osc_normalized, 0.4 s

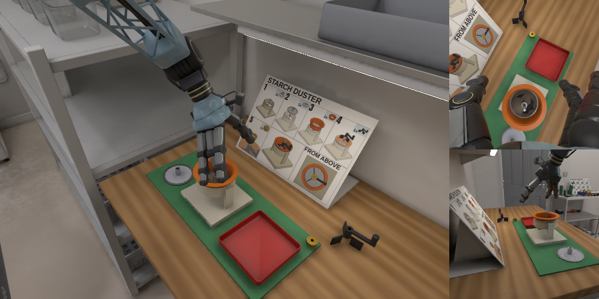R 730 -55 211, 23 -48 -85, -91 -41 -1, 147, tips 0 -86 176, 30 124 157, 0 84 178, -30 122 159. Camera 337 -498 686, 49 62 -61, 78 -62 0

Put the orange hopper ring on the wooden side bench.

[-0.178, 0.322, -0.104, 0.000, 0.000, 0.000, -0.93, 0.000, 0.000, 0.000, 0.000, 0.000, 0.000, 0.000, 0.000, 0.000, 0.000, 0.000, 0.000]
